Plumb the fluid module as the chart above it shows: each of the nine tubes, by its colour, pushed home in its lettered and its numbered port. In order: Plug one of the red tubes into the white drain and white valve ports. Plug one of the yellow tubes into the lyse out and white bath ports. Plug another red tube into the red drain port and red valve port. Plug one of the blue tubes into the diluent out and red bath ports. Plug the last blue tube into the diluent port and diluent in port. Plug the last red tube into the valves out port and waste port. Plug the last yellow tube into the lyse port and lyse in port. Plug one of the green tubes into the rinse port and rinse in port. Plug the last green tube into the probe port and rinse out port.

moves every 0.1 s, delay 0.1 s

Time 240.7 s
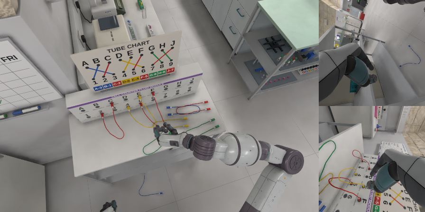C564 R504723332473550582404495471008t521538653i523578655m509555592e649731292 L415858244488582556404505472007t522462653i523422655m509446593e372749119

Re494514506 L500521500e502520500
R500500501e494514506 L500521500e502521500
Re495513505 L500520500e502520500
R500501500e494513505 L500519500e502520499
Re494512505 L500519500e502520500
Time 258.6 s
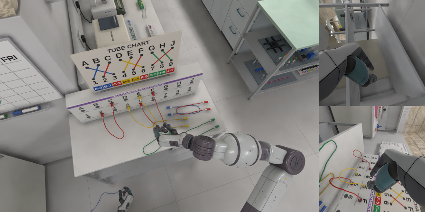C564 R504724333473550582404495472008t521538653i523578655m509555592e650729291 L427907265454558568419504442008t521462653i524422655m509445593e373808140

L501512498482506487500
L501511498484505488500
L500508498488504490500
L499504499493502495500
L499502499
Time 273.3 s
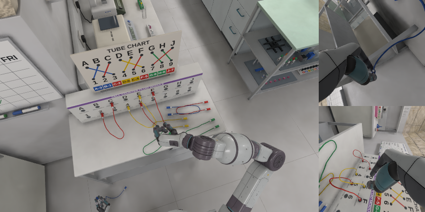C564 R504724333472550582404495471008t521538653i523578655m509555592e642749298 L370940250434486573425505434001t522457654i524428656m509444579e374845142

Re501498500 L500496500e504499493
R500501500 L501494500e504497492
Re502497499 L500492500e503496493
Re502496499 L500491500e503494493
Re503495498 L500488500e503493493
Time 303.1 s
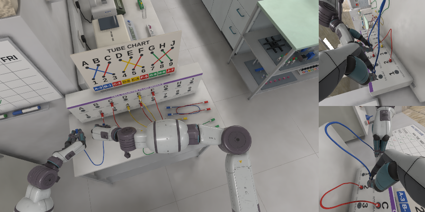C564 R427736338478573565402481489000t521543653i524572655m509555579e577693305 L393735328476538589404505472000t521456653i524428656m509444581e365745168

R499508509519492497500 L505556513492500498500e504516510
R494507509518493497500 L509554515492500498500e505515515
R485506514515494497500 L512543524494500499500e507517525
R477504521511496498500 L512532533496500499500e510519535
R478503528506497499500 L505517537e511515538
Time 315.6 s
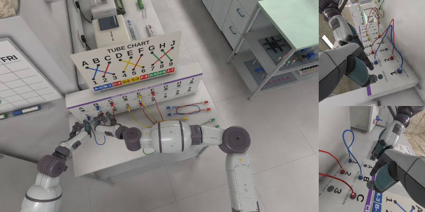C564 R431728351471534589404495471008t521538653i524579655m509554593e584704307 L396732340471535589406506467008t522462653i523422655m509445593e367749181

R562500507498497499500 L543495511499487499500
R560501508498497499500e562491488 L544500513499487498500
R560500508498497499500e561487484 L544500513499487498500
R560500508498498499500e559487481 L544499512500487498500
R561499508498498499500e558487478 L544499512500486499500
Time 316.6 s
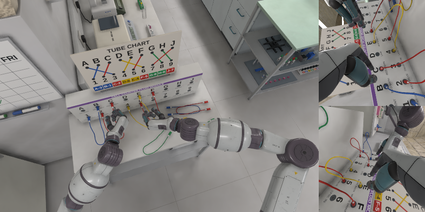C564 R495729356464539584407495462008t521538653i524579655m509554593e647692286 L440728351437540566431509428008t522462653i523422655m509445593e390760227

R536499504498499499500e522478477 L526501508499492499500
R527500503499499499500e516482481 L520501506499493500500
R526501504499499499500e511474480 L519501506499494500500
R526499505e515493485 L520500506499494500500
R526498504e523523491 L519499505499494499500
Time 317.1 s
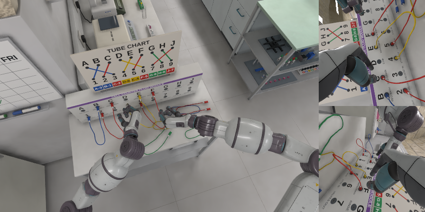C564 R512729358461541583409495460008t521538653i524579655m509554593e656682276 L452729354429542557441509420008t522462653i523422655m509445593e402760240

R526502503498499499500e526539494 L519501506499494499500
R526501504 L519501507500495500500
R526499503499498500500 L519500506500495500500
R536499503 L526499507500492499500
R550500505499498500500e531535477 L536499510499489499500
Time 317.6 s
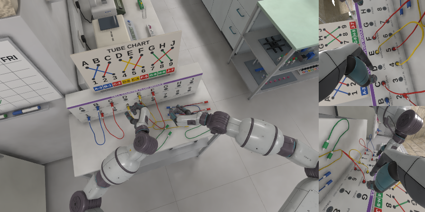C564 R526728359460543581409495458008t521538653i524579655m509554593e669700271 L462729357424543549450509414008t522462653i523422655m509445593e413759250

R560501508499497499500e530532474 L545499513499487499500
R562501508498497499500e528526472 L546499514499487499500
R560500508498498499500e525521472 L544500514499487499500
R558499507498498500500e522517473 L542500513499487499500
R559500507498497499500e519513474 L542499513499487498500
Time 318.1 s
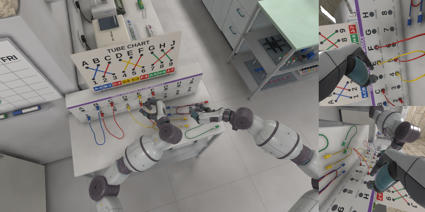C564 R552729362458545579411495455008t521538653i524579655m509554593e681711259 L481729362417545532468508406008t522462653i523422655m509445593e434755264

R561501508e516510477 L543499513499487499500
R561501508499498499500e514508478 L543500513499487499500e553478520
R560500508498498499500 L543499513499488499500e549467518
R559500507498498499500 L542500513499488498500e547458516
R558500508498498499500 L541502514499488498500e547457512
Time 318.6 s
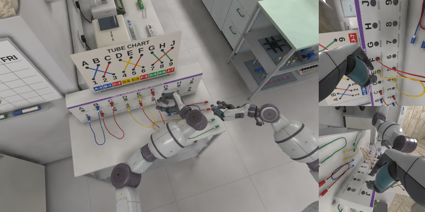C564 R583729364454547575413495451008t521538653i524579655m509554593e689717247 L502728367413548511491507401008t522462653i523422655m509445593e461744276

R557501508498498499500 L540511513500488498500e548463508
R552501507498498499500 L537524512499489498500e546471504
R536502505 L526541508499493499500e530483502
R518501504 L512552504500497499500e508494500
R503500502 L500560501e493501500
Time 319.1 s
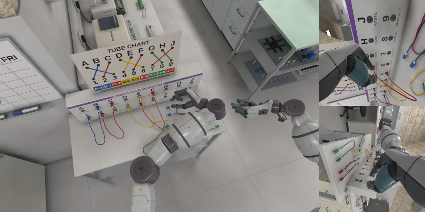C564 R611729367452549573415494448008t521538653i524579655m509554593e692718241 L522740372413549492512505401008t522462653i523422655m509445593e485727279

L494559500e490506500
R498500500500500499500 L494551499e490514499
L495539499
L496522500
hold
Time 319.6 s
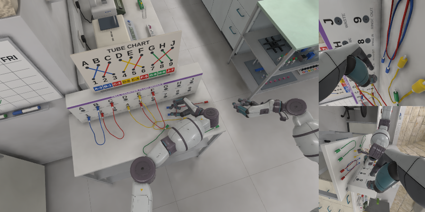C564 R610729367452550572415495448008t521538653i524579655m509554593e692718241 L520764372413549492512506401008t522462653i523422655m509445593e481731279

hold
L500499499
hold
hold
L501512501
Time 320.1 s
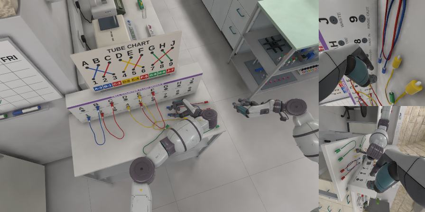C564 R610729367452550573415495448008t521538653i524579655m509554593e692718241 L519766372414550493512505401008t522462653i523422655m509445593e480733279

L502523501
L502529501
L501523501
L500514500
hold
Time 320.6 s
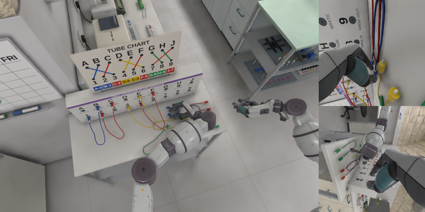C564 R610729367452550572415495448008t521538653i524579655m509554593e692718241 L520776373414550492512505401008t521462653i523422655m509445593e482739278

hold
hold
Lt501499500i500502500
Lt501495500i500505500
hold
Li501506500
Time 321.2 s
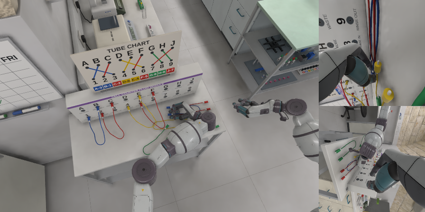C564 R610729367452550573415495448008t521538653i524579655m509554593e692718241 L520776372414550493512505401005t520459653i523423655m509445593e482739278

Lt501496500i501507500
Lt501496500i501507499
Lt501499499i501505498
Lt501495498i501509497m500501497
Lt501490497i502513496m500501496
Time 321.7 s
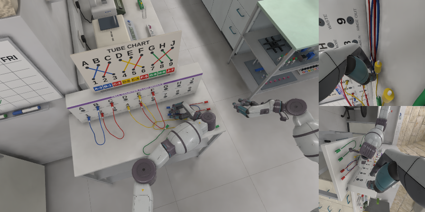C564 R610729367452550573415495448008t521538653i524579655m509554593e692718241 L520776373414550493512506401000t521457653i524426655m509445593e482739278

Lt501489497i502513496
Li502513496m500500496
Li502514496m500500496
Lm500500496
Lm500500496
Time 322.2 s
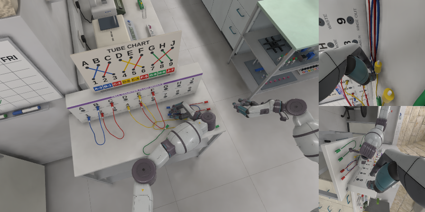C564 R610729367452550573415495448008t521538653i524579655m509554593e692718241 L520776373414550493512506401000t521456653i524427656m509446587e482739278

hold
L500500500t502489497m500500496
L500490500e498491501
L500479500500501500500m500500497e496486502
L500468499501503501500t502490497i502511496m500499497e491481502
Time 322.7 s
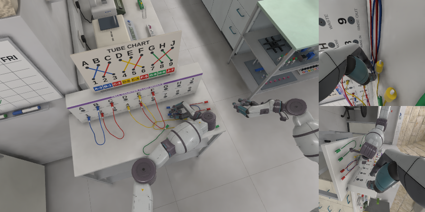C564 R610729367452550572415495448008t521538653i524579655m509554593e692718241 L520773373413550493511506401000t521456653i524428656m509446581e481736279

L501465498501505502500t501493498i501507497e488480501
L501463497502508504500t501495499i501505498m500499499e484479501
L502464496503511506500m500500501e478479499
L502465495505514507500m500500502e474478499
L502464495505515507500e474477498
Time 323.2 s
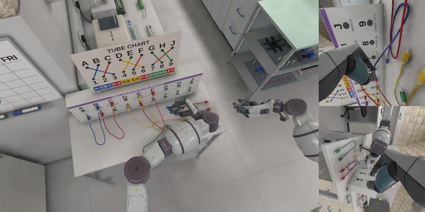C564 R610729367452550573415495448008t521538653i524579655m509554593e692718241 L521754372410543510494511401000t521457653i524427655m509445580e472726279

L501465495505514507500t501494498i501507498e475476497
L501465495504514507500
L501466495504514507500i501506498
L501465495504514507500i501507498
R500500500 L500465495505515507500e475476493
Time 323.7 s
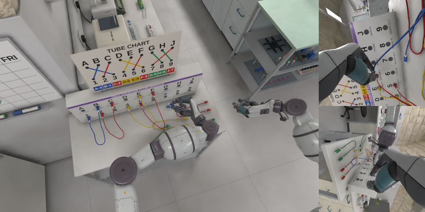C564 R610729367452550572415495448008t521538653i524579655m509554593e692718241 L521737370411531534470516406000t521457653i524427655m509445581e461716277

L500465496505515507500i501506499e473475491
L500467496504514507500t501493498i501507498e474476490
L500471496504512506500t501492498i501509498m500500499
L500481498t501493499i501507498
L500494499501503501500t501494498
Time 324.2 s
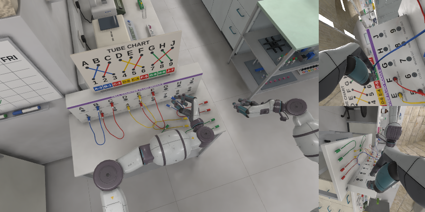C564 R610729367452550573415495448008t521538653i524579655m509554593e692718241 L522720369419517556446518418000t521457653i524428655m509445580e447704273

Lt501494498i501506498
Lm500500501
hold
L500500500t501494499
R499500500499500500500t500499500 L500499500
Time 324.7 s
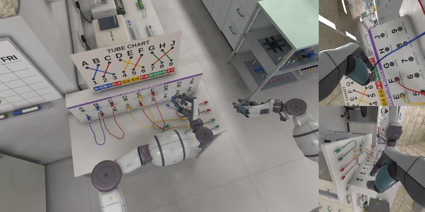C564 R610729367452550573415495448008t521538653i524579655m509554593e692718241 L522720369420517557446518418000t521457653i524428655m509445581e447704273

R494499502494503500500t500496500i499504500 L501490501501502501500
R486498505488507501500t500494500i499506500 L503478501502505503500
R479497507484510501500 L503468500502508504500e490480492
R477497508482511501500 L503465500502509504500e487479491
R476497508481511500500 L503463501503510504500m500500501e486479490
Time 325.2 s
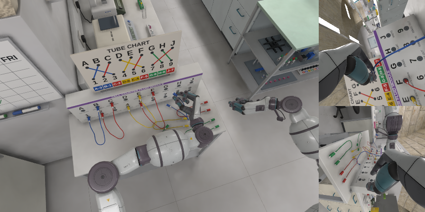C564 R604729370460564566410484460017t521532653i523584655m509554593e689715247 L523708370424511565438517424000t521457653i524428655m509445581e444698270

R476497509480512501500 L504463501503510504500e486482490
R477498510480512501500 L504462501503510505500e487479489
R477497510480512501500 L504462501503510505500t501492498i501507498m500500499e489481490
R477498509480512501500 L504462501503510504500t501493498i501506498e488481489
R476497509480512501500 L503463501503510504500t501492498i501507498e488483489
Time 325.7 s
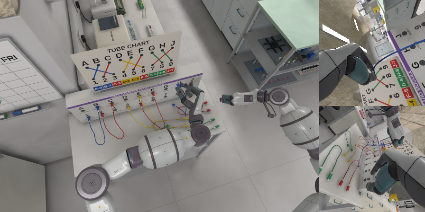C564 R593729373469582548405473485017t521532653i523584655m509554593e683711256 L526691371435503576425516435000t521456653i524427655m509445581e439690266

R476498510480512501500 L503462501503510504500t501491497i501509497m500500499e487483488
R474499509480511501500 L503463501503509504500t501493498i501508498e489485489
R473499509481512501500 L501461501503508504500t501492498i501509498m500500498e491483489
R470499508481512500500 L500462501503508504500t501493498i501508498e491484489
R468499506481512500500 L499462500502508503500t501494498i501506498e491483488
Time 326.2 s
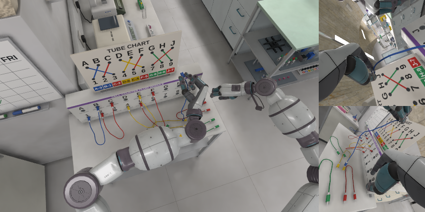C564 R579728377475595519406471518017t521532653i523584655m509554593e670702270 L528669372448494585415513449000t521456653i524428656m509445579e433679260

R466499506481512501500 L498463500502507503500t501493498i501507498e491485488
R466500506481512501500e474494522 L498461500502507503500t501491497i501508497e493483488
R466501507480512501500e472497523 L499462500502507503500t501494498i501506498m500500501e494483488
R466502507480512501500 L498462500502507503500
R466501507481511501500 L498463500502506503500m500500502
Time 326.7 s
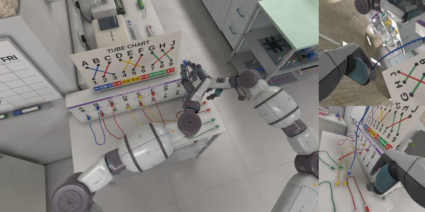C564 R563728379475596493412480543017t521532653i523584655m509554593e659698279 L528651372458489590409510459000t521456653i524427655m509445579e430672255

R466500506481511501500 L497462500502507503500
R467501506481512501500e470492518 L499462500502507503500t501494499
R469502506482512501500e472491515 L498464500502506503500m500500501e497496496
R473501505484510501500 L499468500502505502500
R483501503490506501500 L499481501501504501500
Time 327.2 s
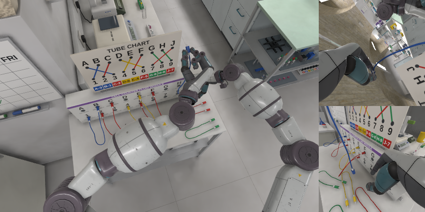C564 R545728382468588465424498565017t521532653i523584655m509554593e641694290 L527631372469484594405506470000t521457653i524427655m509445581e428666250

L499492501501502501500
hold
hold
R500500500500500500500
hold
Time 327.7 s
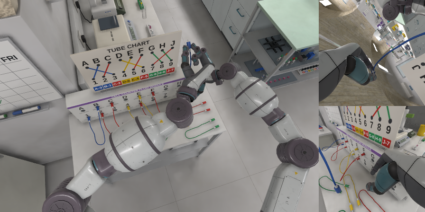C564 R544728382467586463425500566017t521532653i523584655m509554593e640694291 L527629372471483594404505472000t521457653i524427655m509445581e428665250

hold
hold
L500500500
hold
hold
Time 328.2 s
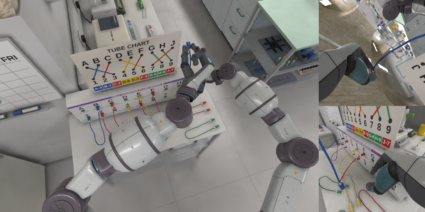C564 R544728382467586462425500566017t521532653i523584655m509554593e640694291 L527629372471483594404505472000t521457653i524427655m509445581e428665250

hold
hold
hold
hold
hold
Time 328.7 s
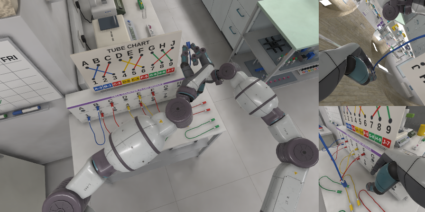C564 R543728382467586462425500566017t521532653i523584655m509554593e640694291 L527629372471483594404505472000t521457653i524427655m509445581e428665250

hold
hold
hold
hold
hold
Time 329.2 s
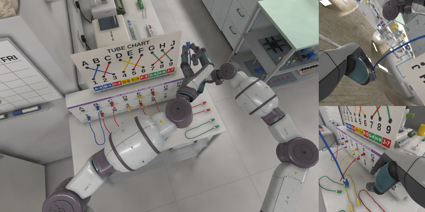C564 R543728382467586462425500566017t521532653i523584655m509554593e640694291 L527629372471483594404505472000t521457653i524427655m509445581e428665250

hold
hold
hold
hold
hold
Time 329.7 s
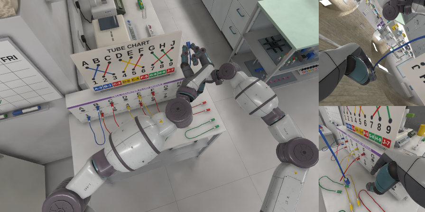C564 R543728382467586462425500566017t521532653i523584655m509554593e640694291 L527629372471483594404505472000t521457653i524427655m509445581e428665250

hold
hold
hold
hold
hold
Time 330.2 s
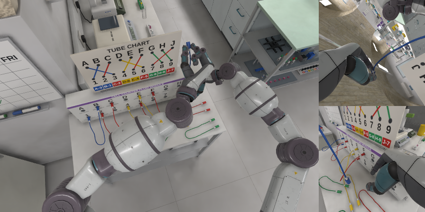C564 R543728382467586462425500566017t521532653i523584655m509554593e640694291 L527629372471483594404505472000t521457653i524427655m509445581e428665250

hold
hold
hold
hold
R493499485501500498500
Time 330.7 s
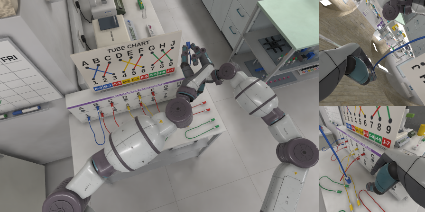C564 R543728382467586462425500566017t521532653i523584655m509554593e640694291 L527629372471483594404505472000t521457653i524427655m509445581e428665250

R487497471503500497500e517498490
R485496465504500497500e519498489
R488496470503500497500
R492498482
hold
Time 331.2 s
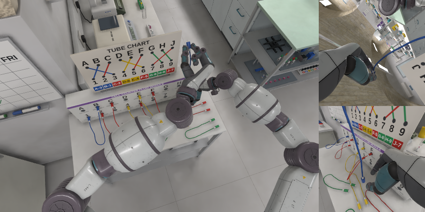C564 R538727369471590466425501566017t521532653i523584655m509554593e646692287 L527629372471482594404505472000t521457653i524427655m509445581e428665250

R499501500500500500500
R500500501
hold
hold
hold
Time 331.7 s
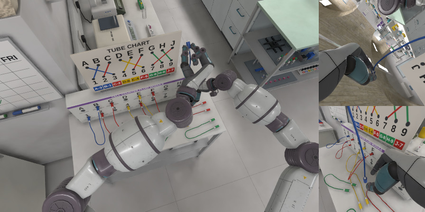C564 R537727369471590466425501566017t521532653i523584655m509554593e647692287 L527629372471483594404505472000t521457653i524427655m509445581e428665250

R500500500
R500500499
hold
hold
hold
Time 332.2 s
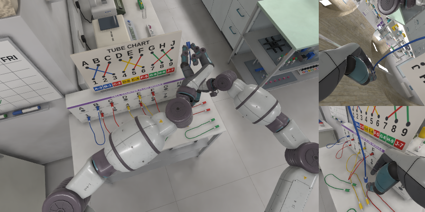C564 R537727368471590466425501566017t521532653i523584655m509554593e647692286 L527629372471483594404505472000t521457653i524427655m509445581e428665250

hold
R496501492501500501500t500504500i501494500
R493501485t500506500i501493500
R494500487501500501500i501493500
Rt500505500i501493500
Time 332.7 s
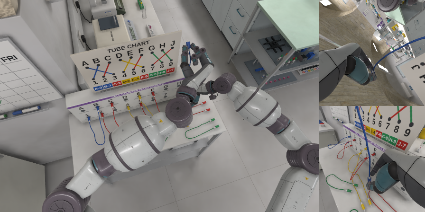C564 R535727364470590467425499566009t521537653i524578655m509554593e649692285 L527629372471483594404505472000t521457653i524427655m509445581e428665250

Rt500504500i501493500
Rt500504500i501493500
R500501500t500504500i501493500
Rt500502500i500496499
Rt501506498i501493497m500500498
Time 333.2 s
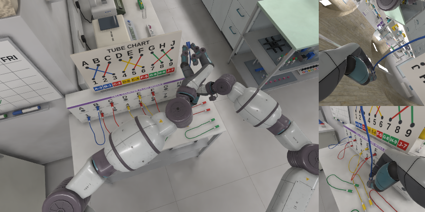C564 R535728364470590467425499566002t521540654i525571656m509554593e649692285 L527629372471483594404505472000t521457653i524427655m509445581e428665250

Rt501510497i501490496m500499496
Rt501511496
Rt501512497i502489497m500500496
Rm500500496
Ri502488496m500500496
